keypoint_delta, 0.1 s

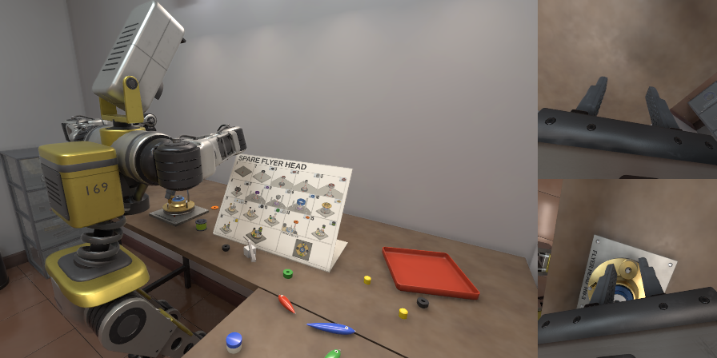R -398 377 1051, -34 94 2, 8 0 100, 34. L -557 306 1283, 0 100 0, -98 0 18, 58. Base. Camera 453, 0 28 96, 100 -1 0

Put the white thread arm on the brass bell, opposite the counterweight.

R507468494503501498501501498 L500500500 B500500500
